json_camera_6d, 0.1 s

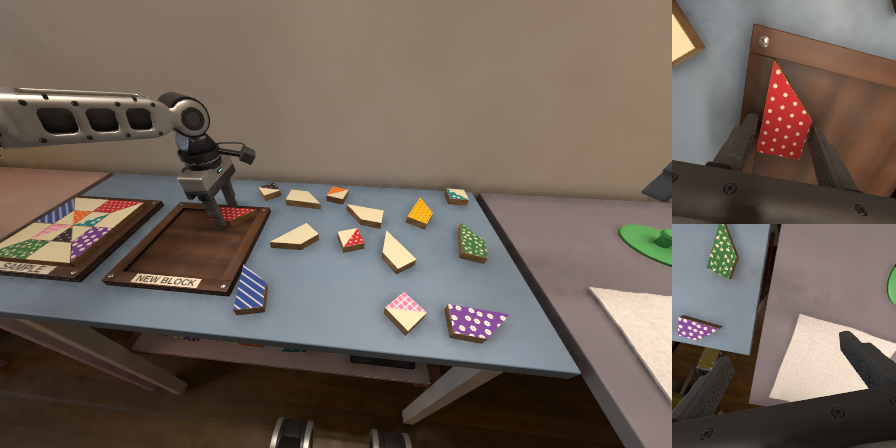R 413 -53 259, 0 74 67, 94 -23 26, 110. L -253 -28 514, 1 74 68, -10 67 -73, 53. Base. Head 6 42. Camera 358, 0 -74 -67
{"right": {"position": [0.413, -0.053, 0.259], "rotation": [-0.348, -0.629, 0.695, 0.937, -0.234, 0.258], "gripper": 0.110}, "left": {"position": [-0.253, -0.028, 0.514], "rotation": [0.995, 0.061, -0.076, -0.097, 0.675, -0.732], "gripper": 0.053}, "base": [0.000, 0.000, 0.000], "head": [0.099, 0.740]}

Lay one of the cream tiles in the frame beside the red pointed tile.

{"right": {"position": [0.413, -0.053, 0.259], "rotation": [-0.348, -0.629, 0.695, 0.937, -0.234, 0.258], "gripper": 0.110}, "left": {"position": [-0.252, -0.037, 0.506], "rotation": [0.995, 0.061, -0.076, -0.097, 0.675, -0.732], "gripper": 0.070}, "base": [0.000, 0.000, 0.000], "head": [0.099, 0.740]}
